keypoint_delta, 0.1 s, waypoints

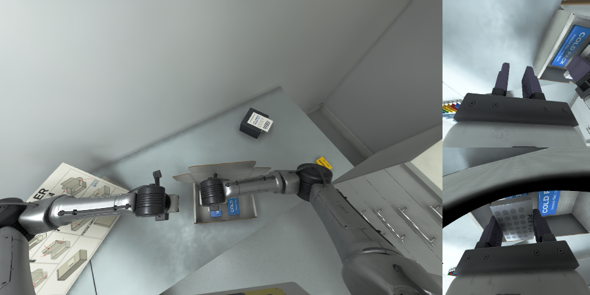R -28 687 75, 0 100 0, 100 0 9, 55. L -191 636 45, 0 100 0, 100 0 9, 27. Base. Head -6 66. Camera 790, 0 91 41, 100 0 0

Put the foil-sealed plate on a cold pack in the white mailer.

R500555500505500500495500500 L501499499 B500500500 E501500
